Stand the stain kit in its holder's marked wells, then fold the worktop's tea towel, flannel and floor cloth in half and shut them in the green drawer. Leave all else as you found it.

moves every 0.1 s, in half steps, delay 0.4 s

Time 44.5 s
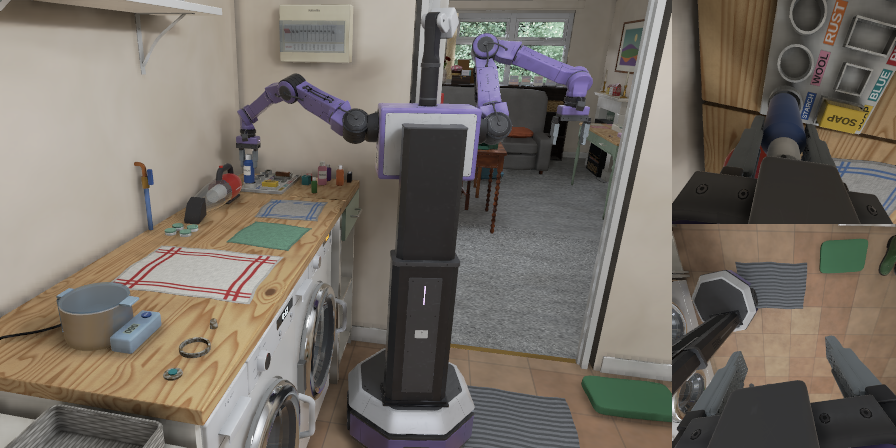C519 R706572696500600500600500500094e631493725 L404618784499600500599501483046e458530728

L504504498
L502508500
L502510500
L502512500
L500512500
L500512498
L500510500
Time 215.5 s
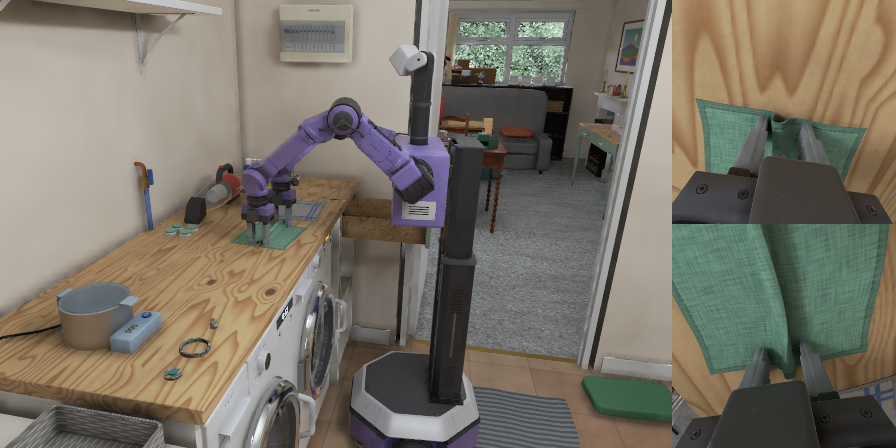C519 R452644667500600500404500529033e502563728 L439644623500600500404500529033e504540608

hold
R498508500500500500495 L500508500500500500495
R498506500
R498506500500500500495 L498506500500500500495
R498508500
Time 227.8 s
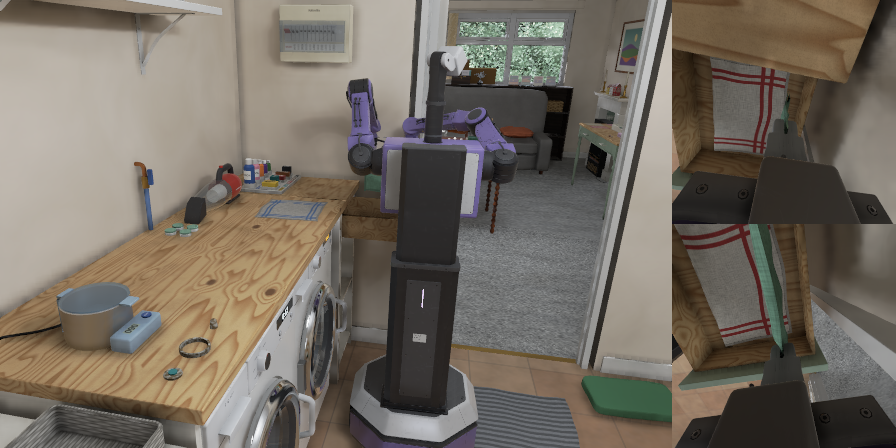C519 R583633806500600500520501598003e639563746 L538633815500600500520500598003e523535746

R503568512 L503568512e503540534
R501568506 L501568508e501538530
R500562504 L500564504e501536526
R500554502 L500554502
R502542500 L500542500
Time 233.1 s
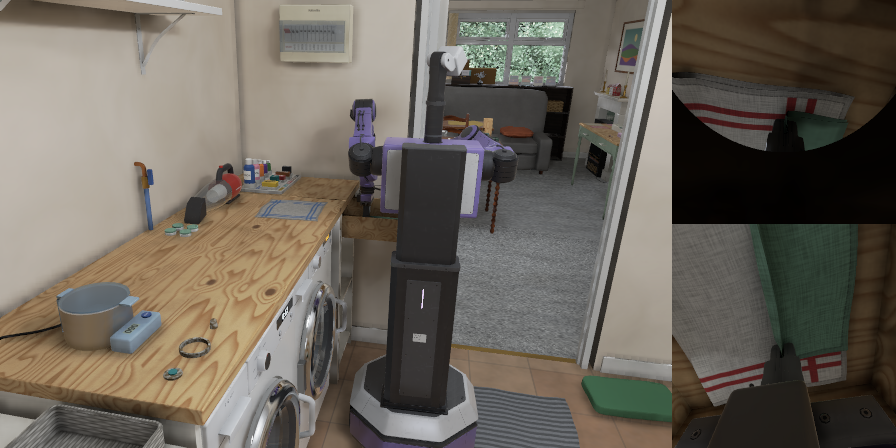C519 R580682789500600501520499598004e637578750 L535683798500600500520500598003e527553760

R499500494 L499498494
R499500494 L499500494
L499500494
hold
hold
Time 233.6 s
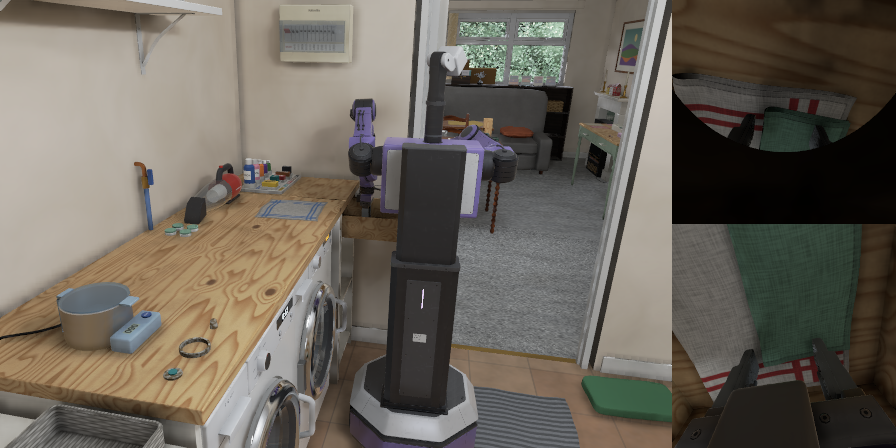C519 R580682788501600500520499598066e636578750 L535683797500600500520500598066e527552760

L500500500
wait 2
R500478500 L500480500
R500456500e514474497 L500458500
R500428500e522460494 L502430500e491450467
R504410500498500502500 L504412498500500502500e490440457
R513396509498496502500 L512396497500496502500
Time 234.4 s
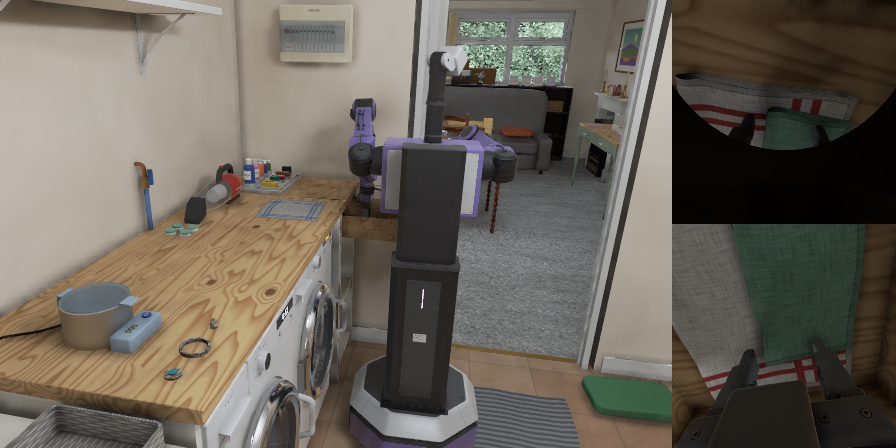C519 R580682787500600500520499598066e637577750 L535683796500600500520500598066e527552760

R523388514498490500500 L520388498500490502500
R532384521500486500500 L528384499500486500500
R538384522500484500500 L534384497498484500500
R541386526500482500500 L536384498498482500500
R541390524498482500500e542464482 L538388496498482500500
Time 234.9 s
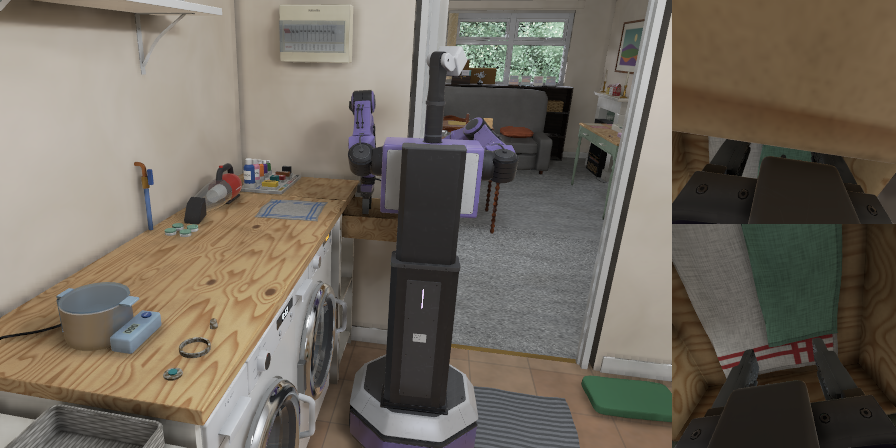C519 R581666788500600500519500598066e643567748 L536666796500600500519500598066e526539750

R537398525498484500500e536470482 L534398499500484500500
R532410521500486500500e531476485 L530410499500486500500
R526430518500488498500 L524428500500488500500
R519448512500492498500 L518446498
R511470507 L510468499
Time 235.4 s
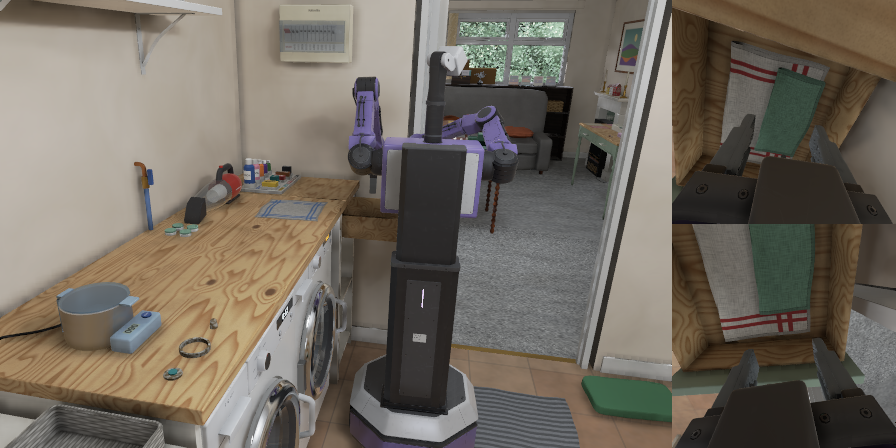C519 R590640793499600500506500600066e652557744 L544640796499600500506500600066e529528736

R504486504500498500500 L504486500500498500500
hold
hold
R500500500
hold
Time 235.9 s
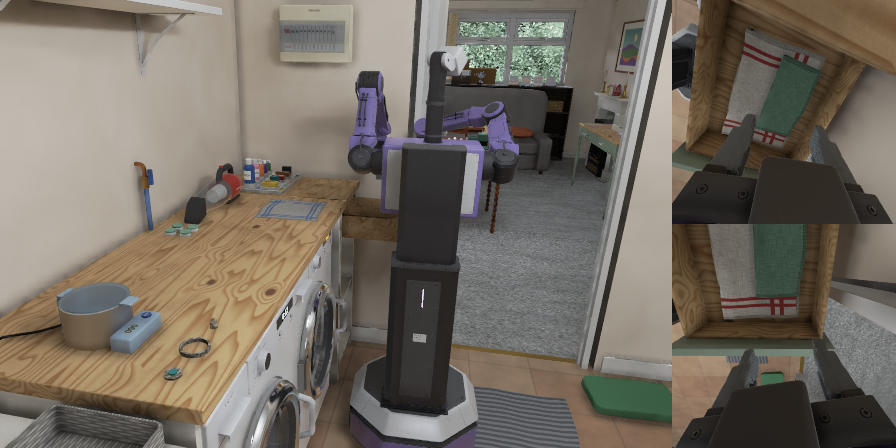C519 R594629796500600500500500600066e654554742 L547629796499600500501500600066e530525730

B500500502
B500500507
B500500516
B500500525
L496500498 B500500533
B500500541
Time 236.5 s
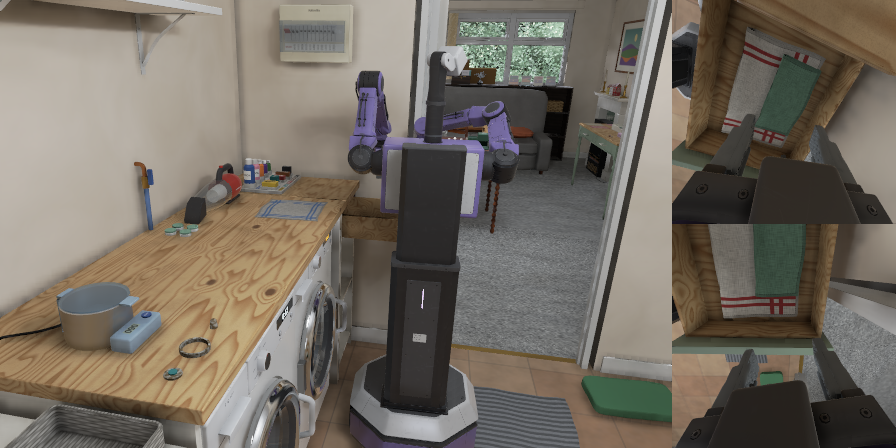C519 R592629796500600500499500600066e654554742 L546629795499600500499500600066e530525730

R498500500 B500500548
B500500555
L498500500 B500500561
R498498498 L498500500500498498500 B500500567
R498498498500498500500 B500500572
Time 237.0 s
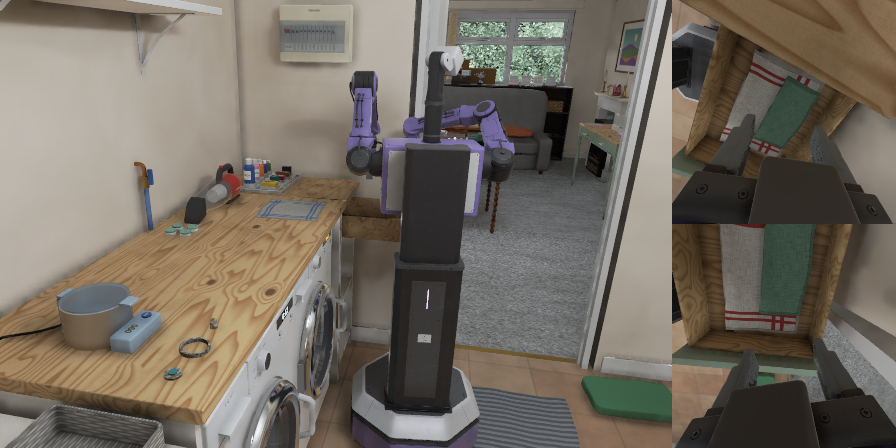C519 R574629796500600500485500599066e644554751 L528629789499600500484500599066e522525722

B500500576
R498500498 L500500498500500500500 B500500579
B500500582
L500500498 B500500584
B500500585
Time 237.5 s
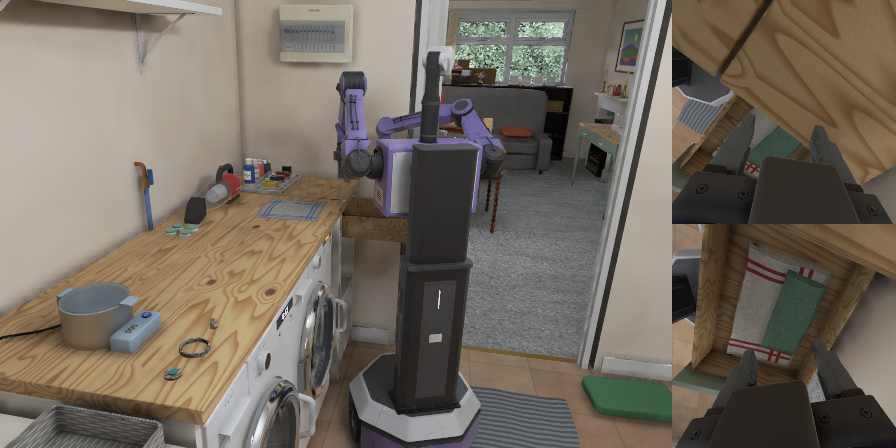C519 R545629791500600500461500592066e622554764 L502629773500600500461500592066e511525706

B500500585
B500500584
B500500582
B500500579
B500500576
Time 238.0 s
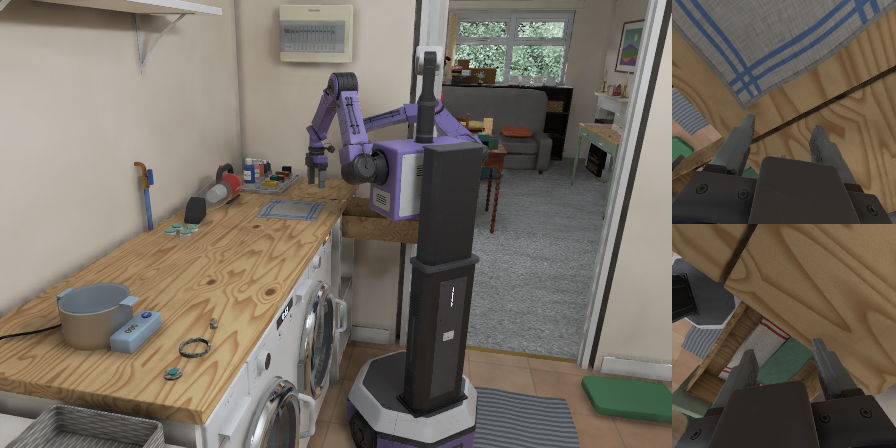C519 R510629774500600500435500576066e591554772 L474630744500600500435500576066e504525683

B500500571
B500500566
B500500561
L502498502 B500500555
R502498502 B500500547
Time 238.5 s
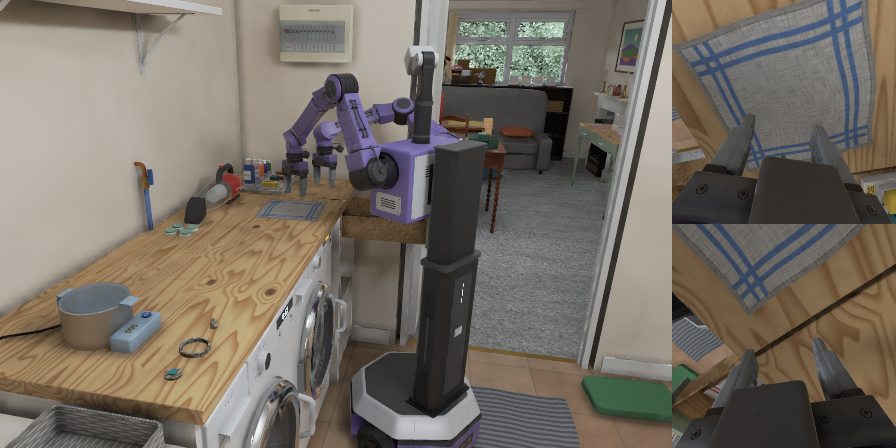C519 R481629747500600500415500552066e562554771 L457630707500600500415500552066e503525660

B500500540
B500500532
L500500502 B500500524
R500500502 L500500502 B500500515
R500500504500502500500 L500500504 B500500507
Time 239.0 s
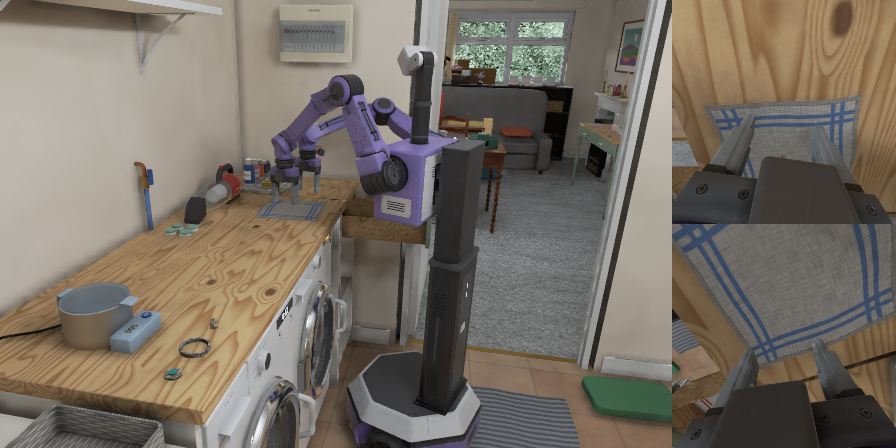C519 R469629728500600500407500536066e543554765 L453629684500600500407500536066e507525645

hold
hold
hold
hold
hold
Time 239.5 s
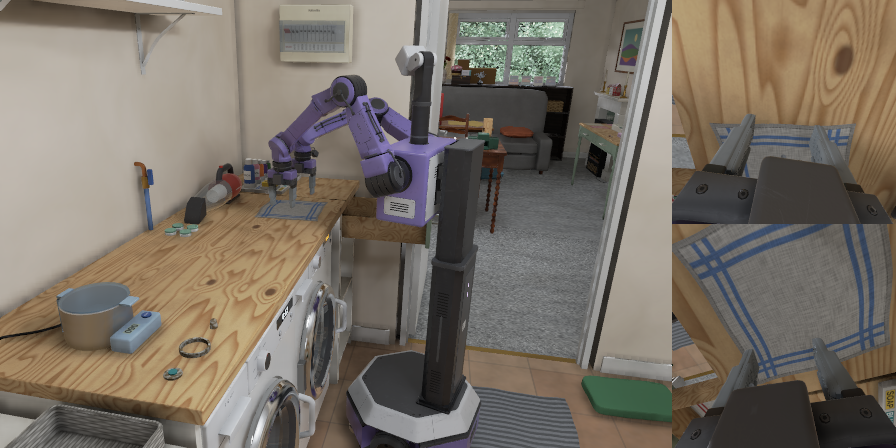C519 R467629724500600500406500533066e538554763 L452629680500600500405500532066e508525642

R495504513500496500500 L501504512500496500500
R489506527500490500500 L505506526500490500500
R480512546500484500500 L508512543500482500500
R475516557500478500500 L509516553500478500500
R472524565500474500500 L510526557500476500500
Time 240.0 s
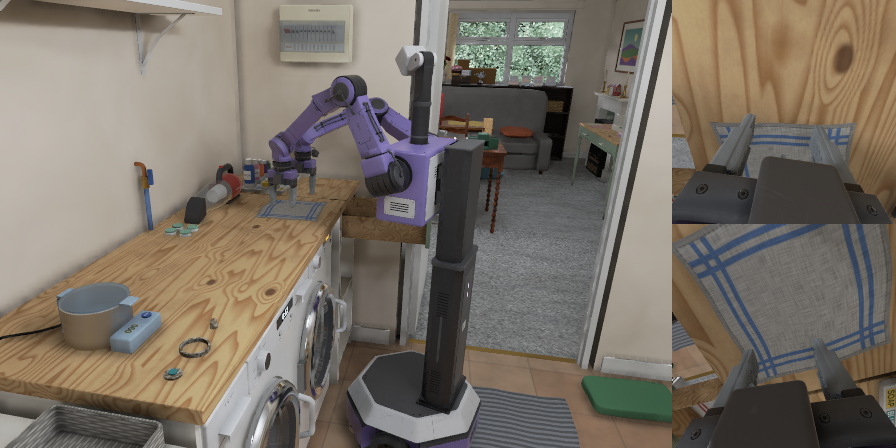C519 R467629724500600500405500533066e539554763 L452629680500600500405500532066e508525642

R472530565500474500500 L507534554502476500500
R479542548500482500500 L506544540
R487550529 L504546524502490500500
R495548513 L503544508
R498538504502498502500 L500534500
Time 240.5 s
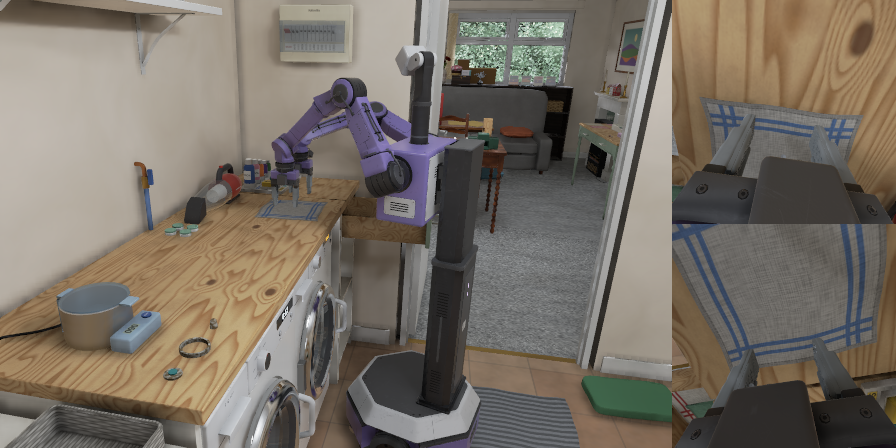C519 R462634737500600499401501516066e538560767 L454635691500600500401500516066e508528651

R500522500e496514504 L500520498
hold
R500502500
hold
hold
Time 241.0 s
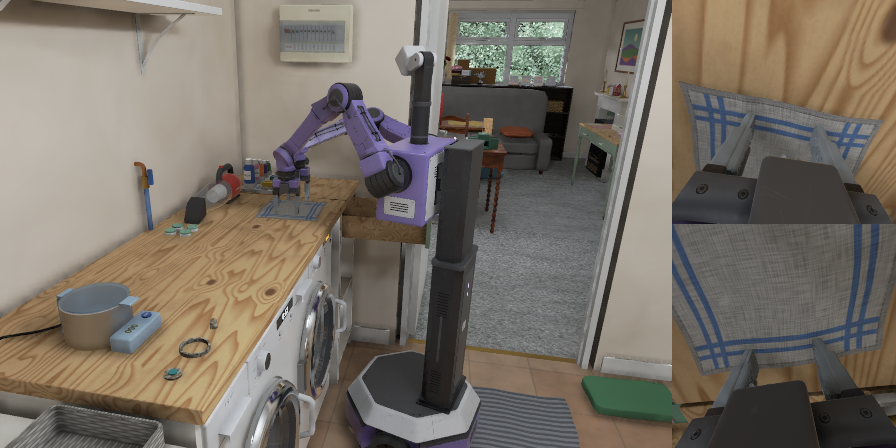C519 R461642739500600500401500513066e536565769 L454642693500600500401500513066e505531656

L500500500
R500504500 L500504500
R500510500 L500508500
R500514500 L500512500
R500514500 L500512500
R500514500 L500512500
R500512500 L500510500
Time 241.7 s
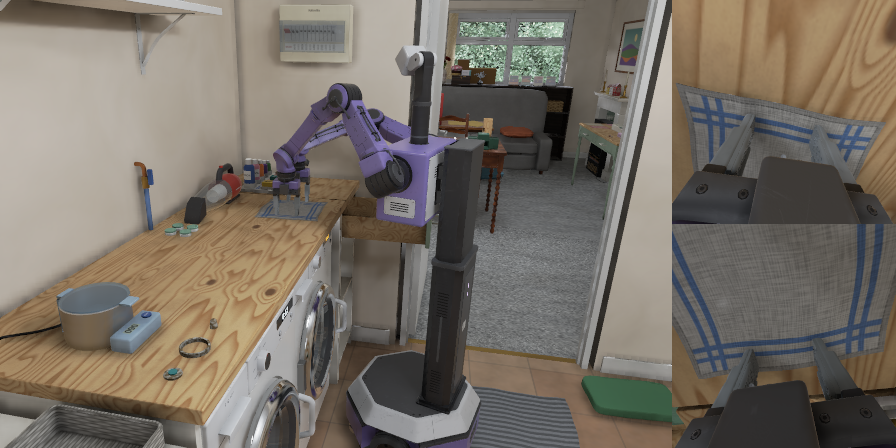C519 R461642739500600500401500513066e536566769 L454642693500600500401500513066e505532656

L500510500
R500510500 L500510500
R500508500
L500508500
hold
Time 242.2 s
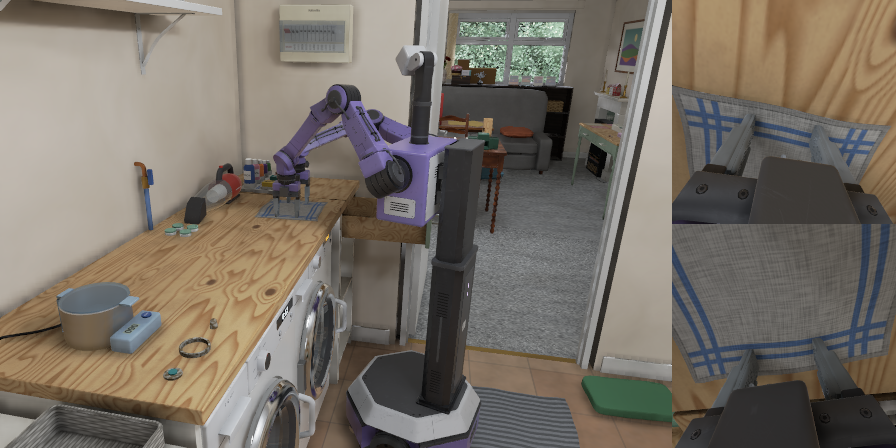C519 R461644739500600500401500513065e535566769 L454644693500600500401500513066e504533657

hold
R500508500500500500495 L500506500500500500495
R500506500
R500506500500500500495 L500506500500500500495
L500506500500500500495
R498506500498500500495 L498506500500500500495
L498506500500500500495
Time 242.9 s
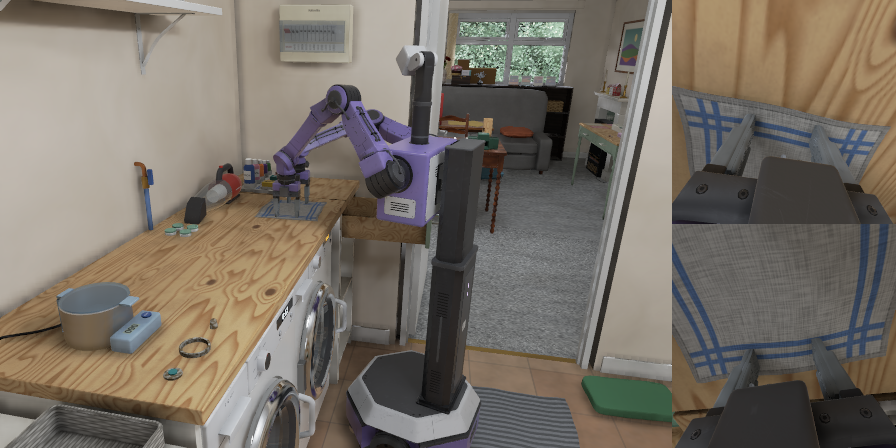C519 R461644739500600500401500513061e535566769 L454644693500600500401500513061e504533657

R498506500500500500495 L498506500500500500495
L498506500500500500495
R498508500500500500495 L498506500500500500495
L498506500500500500495
R498506500500500500495 L498506500500502500495
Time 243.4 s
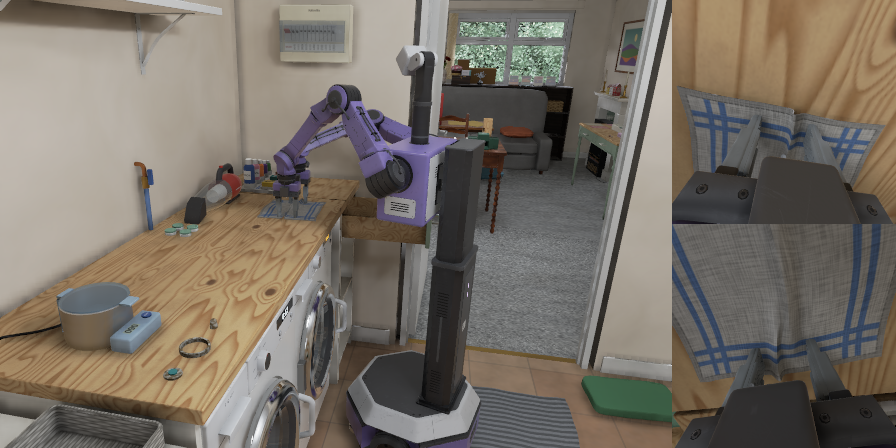C519 R461644739500600500401500513046e536566769 L454644693500600500401500513050e504533657

L498506500500502500495
R498508500500500500495 L498506500500500500495
L500508500500500500495
R498506500500500500495 L500506500500500500495
L498506500500500500495
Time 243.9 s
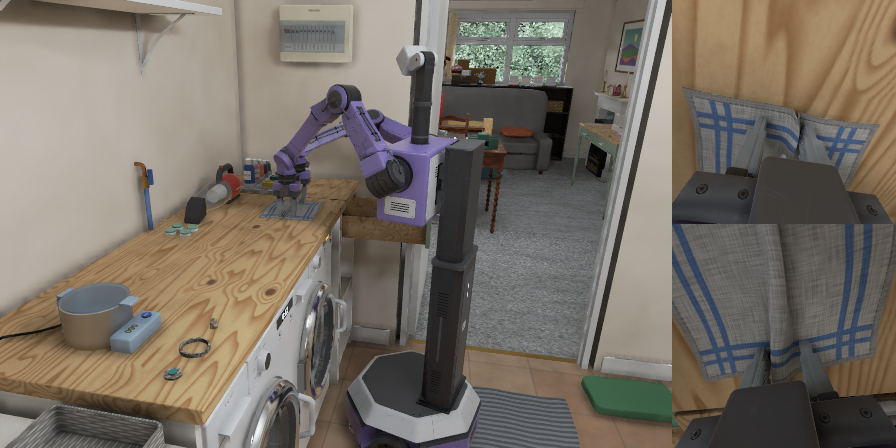C519 R461644739500600500401500513037e536566769 L454644693500600500401500514037e504533657

R498508500500500500495 L498506500500500500495
L498506500500500500495
R498508500500500500495 L498506500500500500495
R498506500 L498506500500500500495
R498506500500500500495 L498508500500500500495
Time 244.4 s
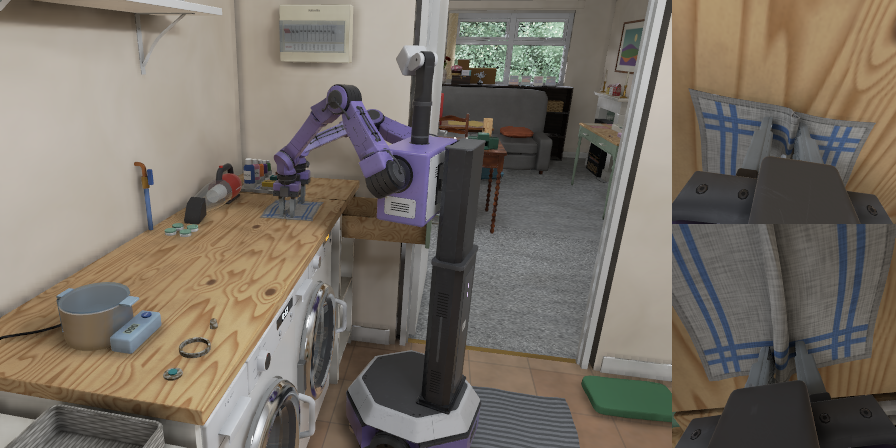C519 R461644739500600500401500513023e536566769 L455644693500600500401500514026e504533657

L498506500500500500495
R498508500498500500496 L498506500500500500495
L498506500500500500496
R498508500500500498497 L498506500500500500497
L498506500500500500497
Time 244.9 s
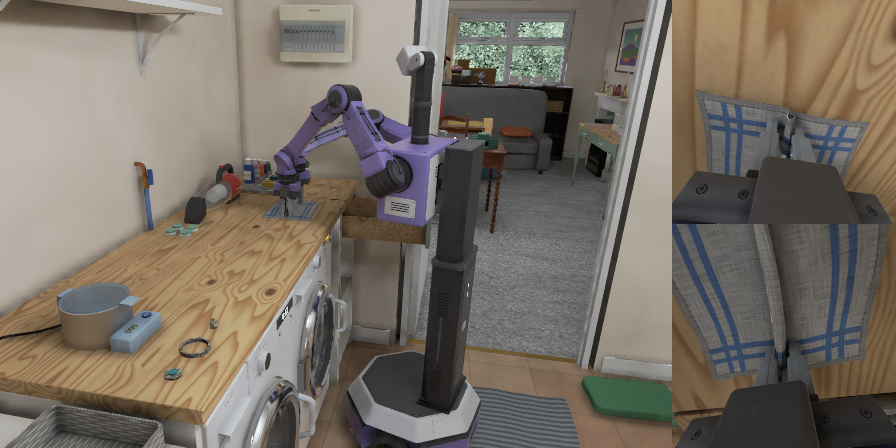C519 R461644739500600500401500513013e536566769 L455644693500600500401500514014e505533657

R498506500500500500497
L498508500500500500497
R498508502
L498506500
hold
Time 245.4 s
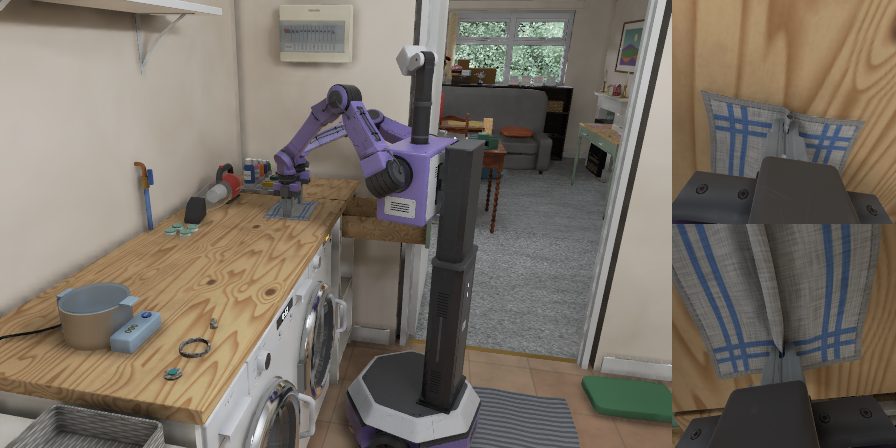C519 R461644739500600500401500513002e535566769 L455644693499600500401499513004e505533657

R498508500500500498504
L498506500500500498504
hold
hold
R498506502 L498508500
hold
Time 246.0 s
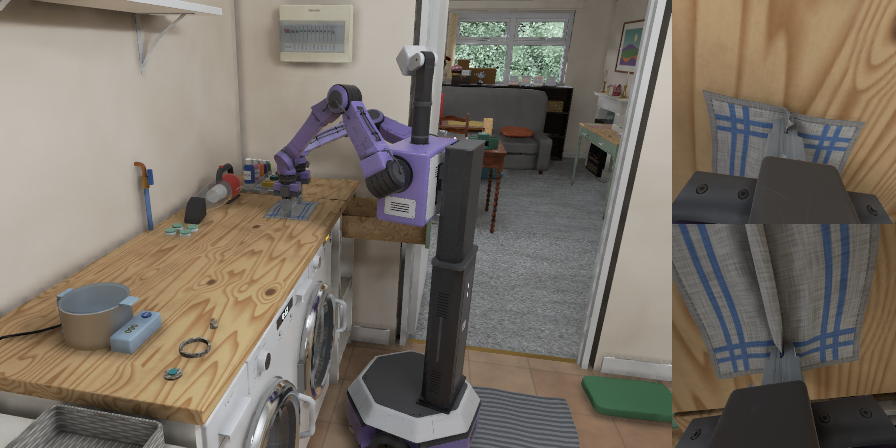C519 R461644739500600500401500513003e536566769 L455644693499600500401499513002e505533657

L498506500
R498508500
hold
hold
hold
L498508500
hold
R498506502
L498506500
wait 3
R498498500 L498498500
R498488500 L498486500
R498472500 L498472500
R500460500 L500460500
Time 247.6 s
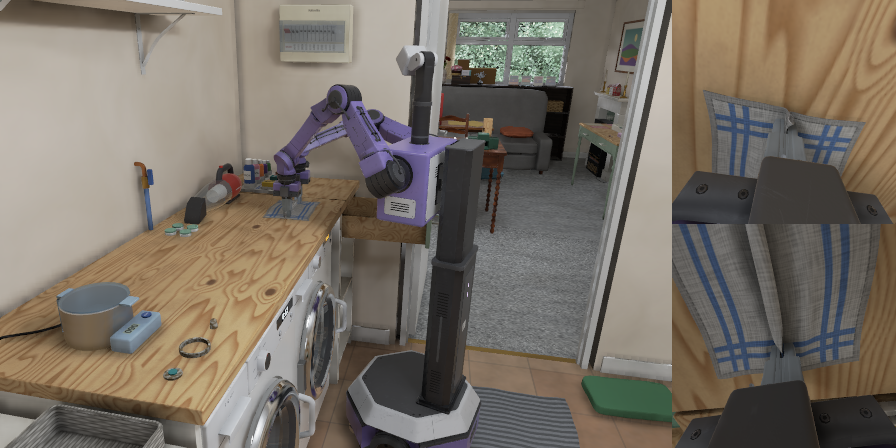C519 R461644739500600500401500513003e536566769 L455644693500600500401500513002e505533657

R502448500 L502452500
R502444500 L502448500
R502442500 L500444500
R500442500 L500444500
R500442500 L500444500
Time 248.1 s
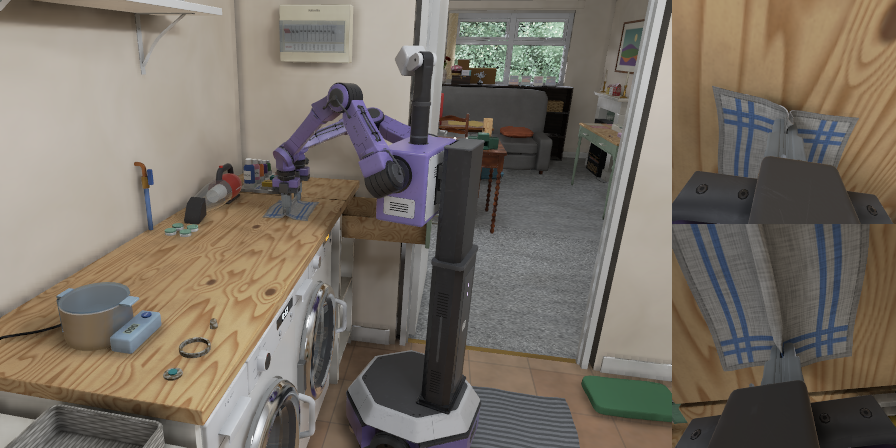C519 R461637739500600500401500513002e537563769 L454638693500600500401500514002e507530655

R500442500e508482495 L502444500
R500442500e508482495 L502446500
R500442498e507482493 L500446498
R503446490500504500500e505478489 L495448494500502500500
R504454476502510500500e504478483 L493450487500504500500
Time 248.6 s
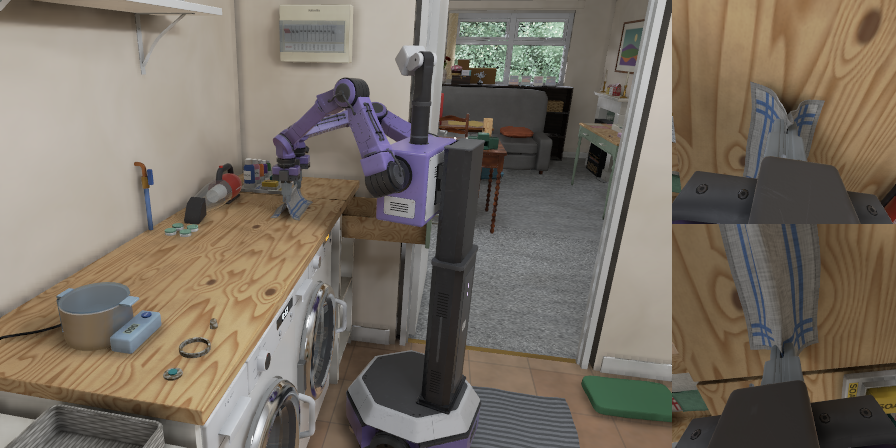C519 R461626739500600500401500513002e539558767 L454627693500600500401500513002e512527652

R506466461502516500500 L486460475500512500500
R509480451502520500500 L480472464500518500500
R509488445500522500500 L476484456500524500500
R508492443500524500500 L473490452500526500500
R510494443500524500500 L471492453500526500500
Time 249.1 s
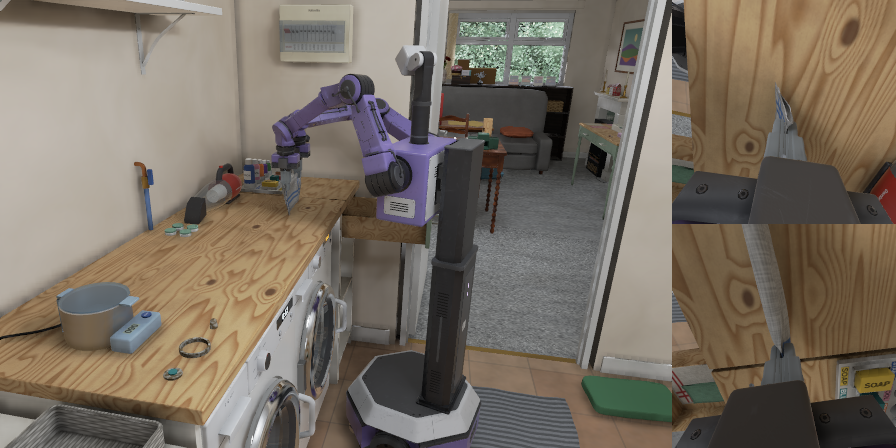C519 R461615736500600500402500518002e540554765 L453616691500600500401500516002e514524647

R510494443498524500500 L473494452498524500500
R510494443498524500500 L473494450498524500500
R511494445500524500500 L473494452500524500500e480502458
R509494449500522500500 L476494456500522500500
R508494455500518500500 L478494462500520500500
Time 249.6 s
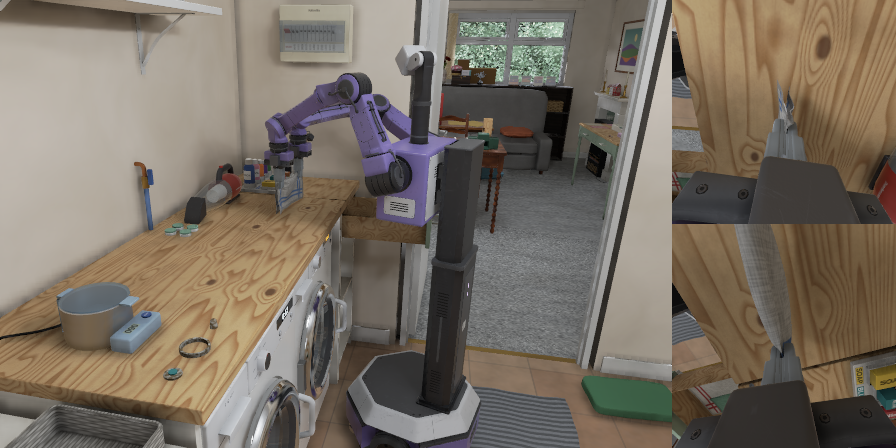C519 R463613724500600501406500534002e539549758 L448614682500600500406500533002e511523640

R507496465500514500500 L483496470498516500500
R506498475500510498500 L488496479498512500500
R503498486 L493498489
hold
R500500498500502500500
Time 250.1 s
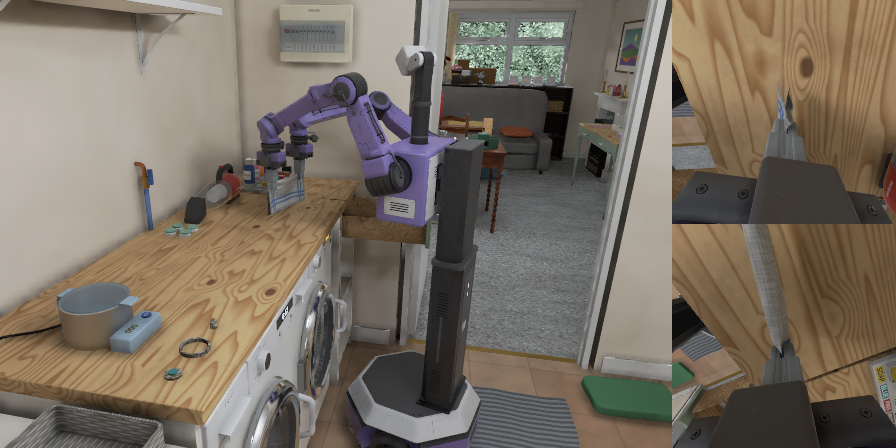C519 R465612713500600501412500548002e539547752 L442612673500600500412500548002e508523633

hold
hold
hold
hold
hold
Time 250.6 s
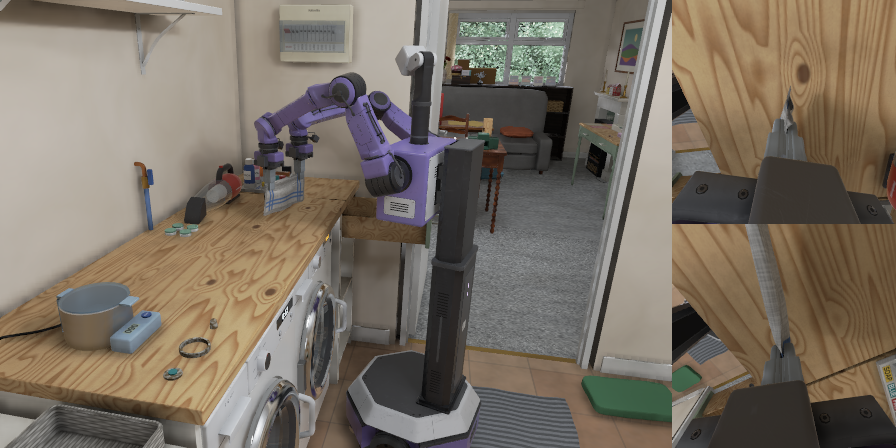C519 R465612712501600500413500550002e538547750 L442612672500600500413500550002e507523632

hold
hold
hold
hold
hold
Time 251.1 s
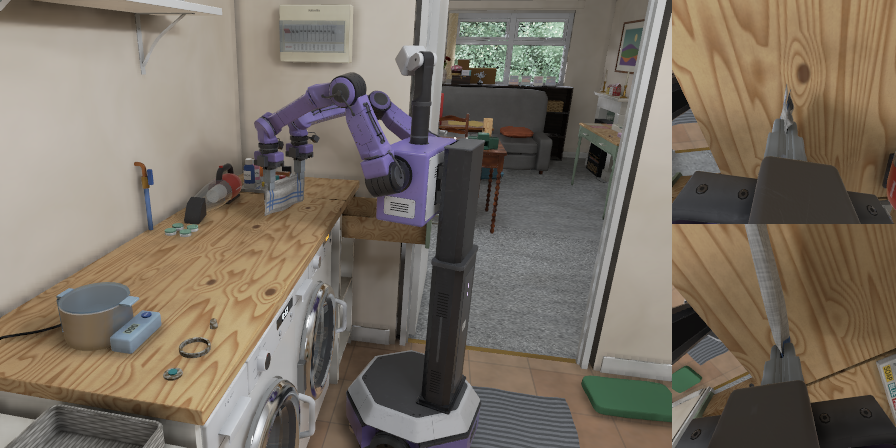C519 R465612712500600500414500550002e538546750 L442612672500600500413500550002e507523632

hold
B500500496
B500500488
B500500478
B500500470
R502500504 L500500504500502500500 B500500462
B500500455
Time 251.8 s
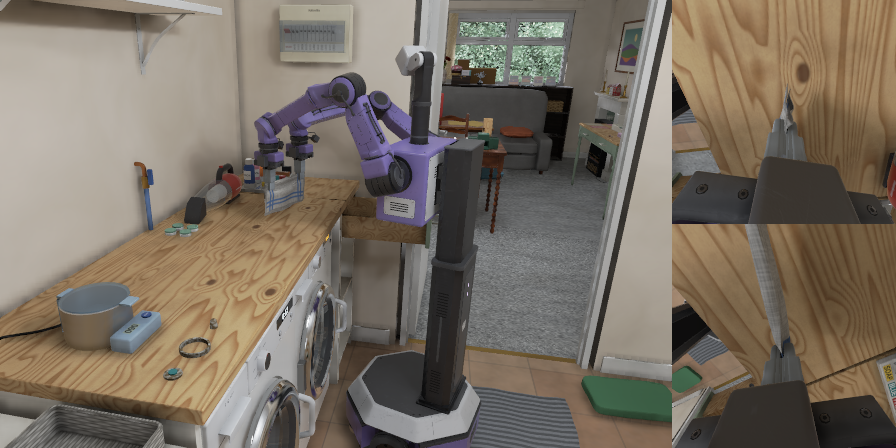C519 R466612714501600501415500552002e539546751 L442612674500600500414500552002e507523633

B500500447
L500498502 B500500441
B500500435
R502500504 L502498502 B500500431
B500500426
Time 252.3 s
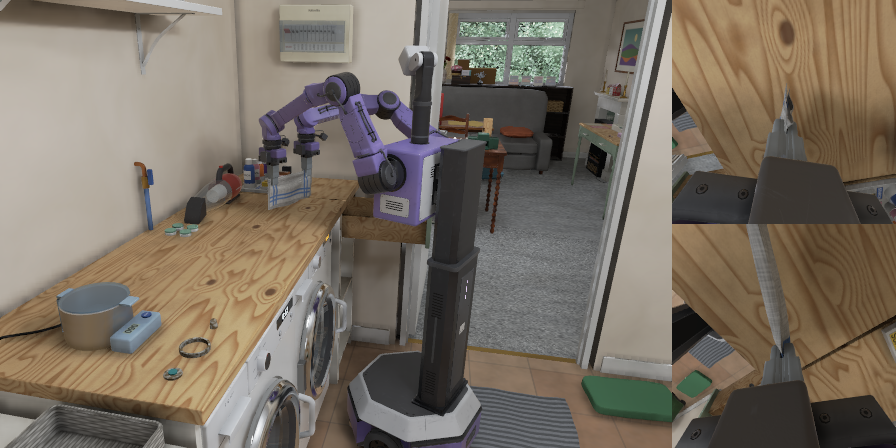C519 R474612733501600500424500565002e552546756 L444612697500600500424500565002e502523644

B500500422
B500500419
R502498500 B500500417
B500500416
B500500415
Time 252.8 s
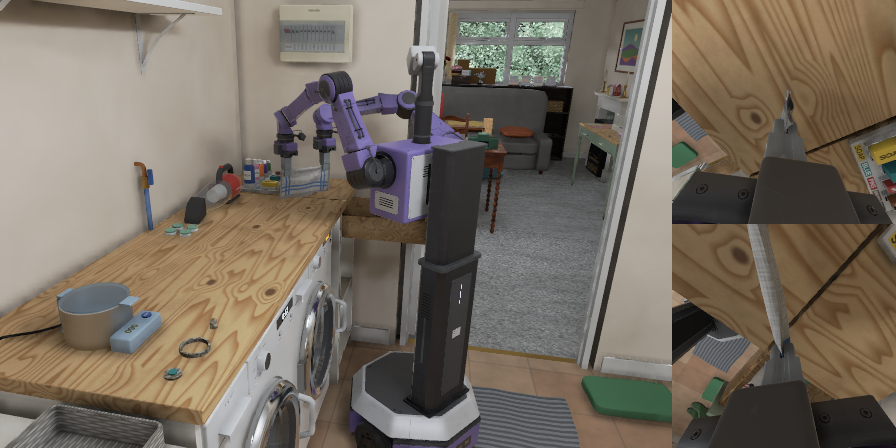C519 R495612759501600500444500583002e575546761 L456612733500600500445500583002e498523666

L500500500 B500500416
B500500417
B500500419
B500500422
B500500427
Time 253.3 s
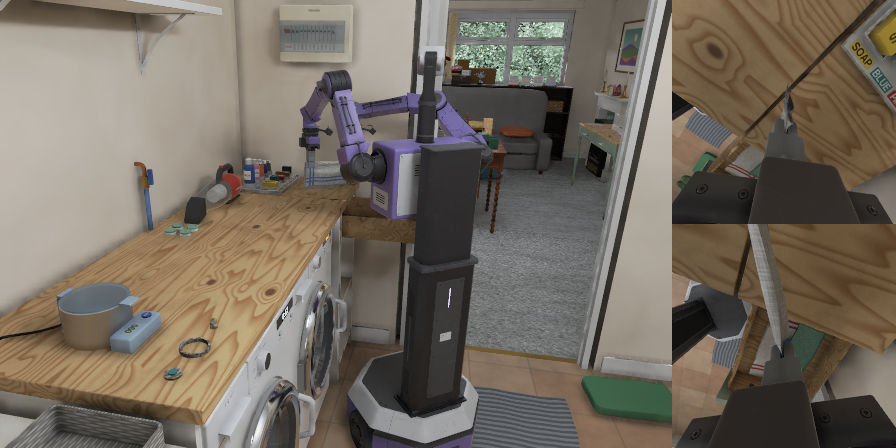C519 R526612782501600500473500596002e603546759 L482612769500600500473500596002e500523692

B500500432
B500500437
B500500442
B500500449
B500500456
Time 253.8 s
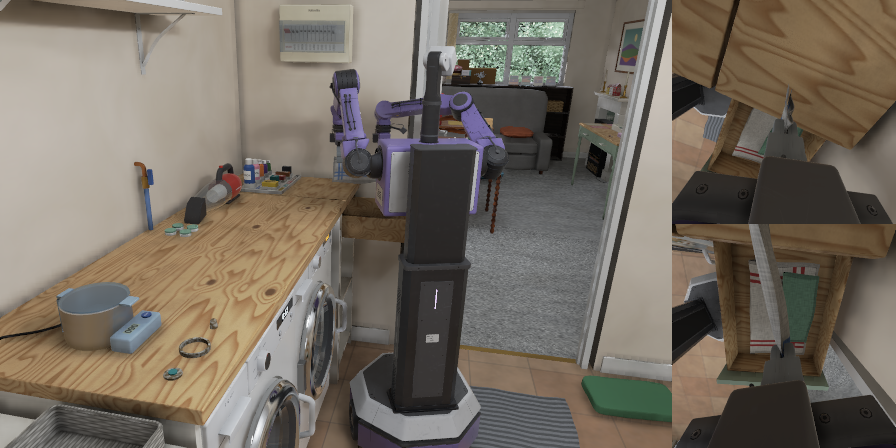C519 R559612792500600500500500600002e627546749 L512612792500600500500500600002e509523714

R498500498 L498498498 B500500464
B500500472
L496500498 B500500480
R498500500 B500500489
R498500500 L496500498
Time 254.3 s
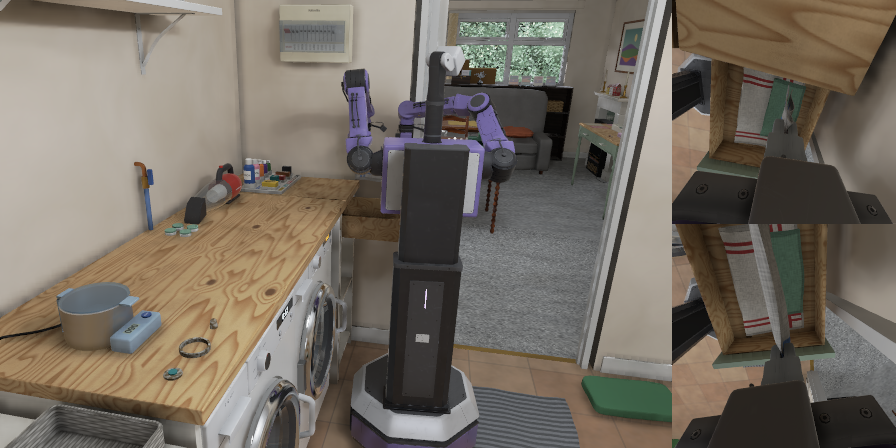C519 R578612794500600500516500599002e640546740 L532612802500600500516500599002e518523726

hold
hold
hold
hold
hold
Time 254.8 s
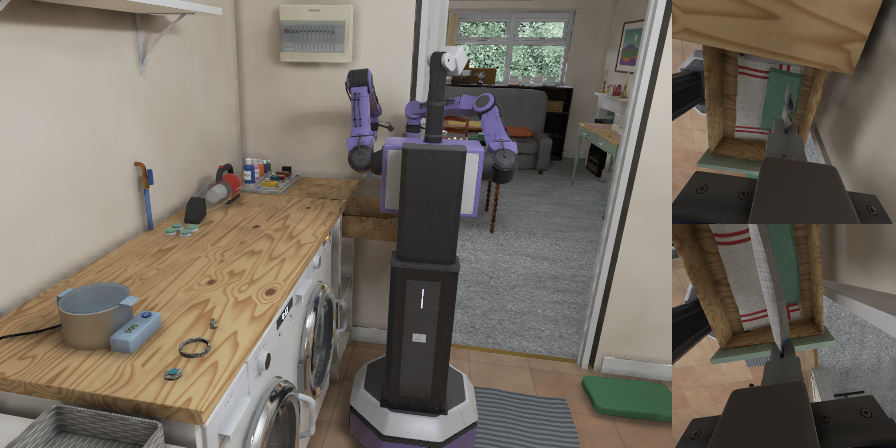C519 R582612794501600500519500598003e643546737 L537612803500600500520500598002e520523728

R500510496 L500510496
R497524492 L497524492
R497540488 L497540488
R496550484 L497550486
R496558482 L496558484500502500500
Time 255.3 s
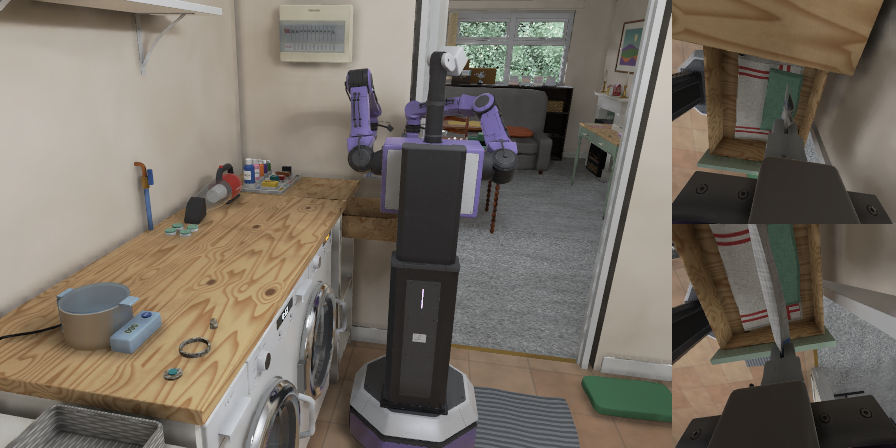C519 R582612794500600500519500598003e643546737 L537612803500600500519500598002e520523728

R496562480500502500500 L496564482
R496566480 L496568482
R496568482500502502500 L496570484
R497570486e503522514 L497570488
R497570490e502526516 L497570492
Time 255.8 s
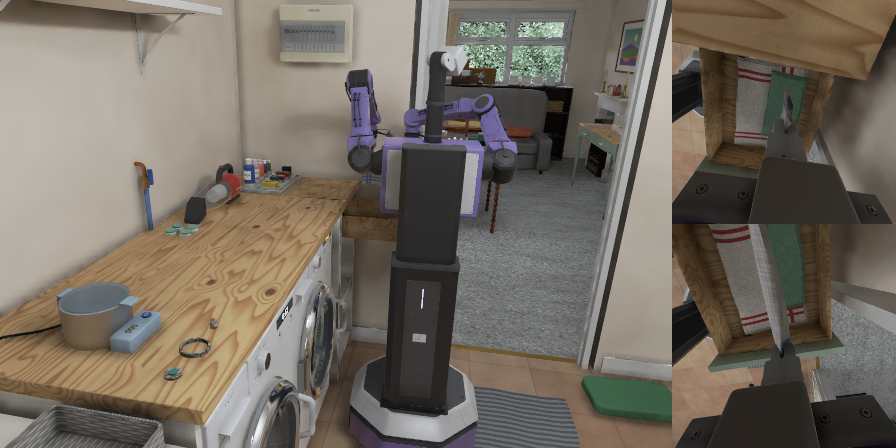C519 R581623791501600500520500598003e643548738 L536623800500600500520500598002e520524730

R499570494e498528516 L500570496
R500572496e494528517 L500570498
R500572498e492530517 L500572498
R500570500e492532517 L500570500
R500564500 L500564500
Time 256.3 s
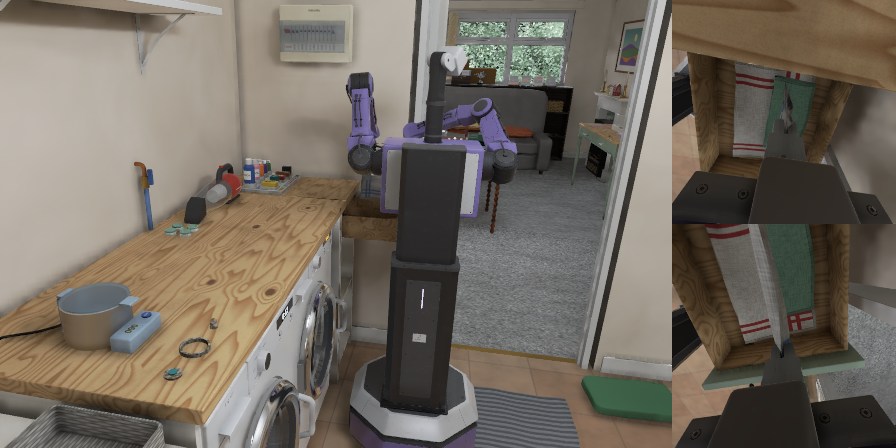C519 R581639788500600500520500598003e643552741 L535639798500600499520501598002e522528736

R500556500 L500556500
R500544500 L500544500
R500532500 L500532498
L500518498
hold
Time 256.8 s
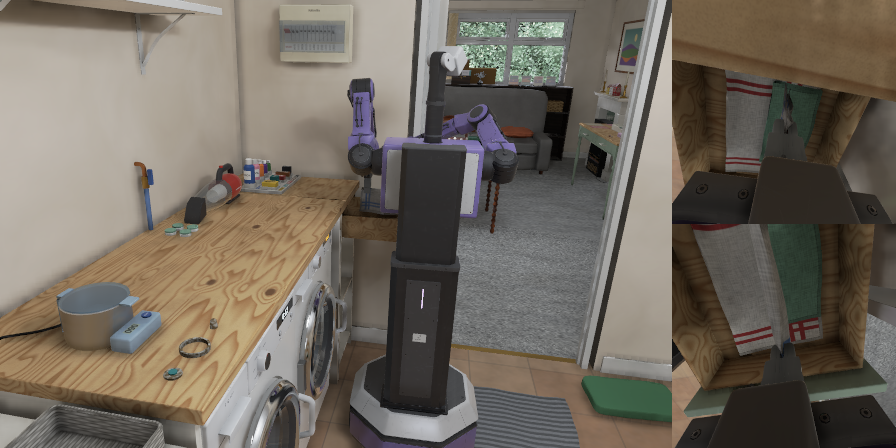C519 R581652788500600499520501598003e641559744 L535652798500600500520500598002e523533744

L500502500
R500500498
hold
hold
hold
